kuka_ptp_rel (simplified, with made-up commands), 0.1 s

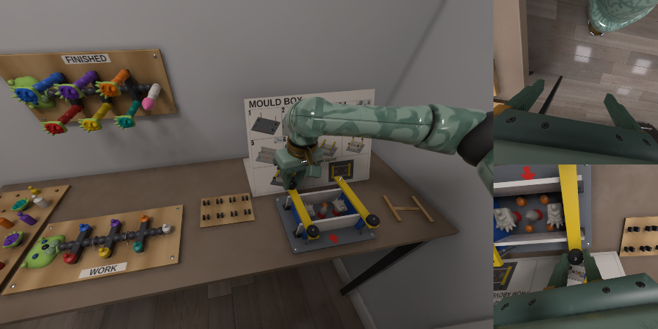R joints 101 50 -94 109 120 -104 87, 490 -231 87, 1 0 -100, -8 100 0, 26. L joints 5 131 -47 140 89 -28 128, 252 436 35, 1 -1 -100, -99 13 -1, 110. Torso joints 244. Base. Head -14 43. Camera 187 -21 484, 71 -18 -68, -25 -97 0

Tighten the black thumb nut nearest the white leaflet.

R: PTP_REL {A1 1.13, A2 -0.40, A3 -1.35, A4 -0.48, A5 0.64, A6 0.72, A7 9.66}
R: GRIP(0.1)
L: PTP_REL {A1 -0.06, A2 -0.05, A3 0.05, A4 -0.08, A5 0.08, A6 -0.01, A7 -0.07}
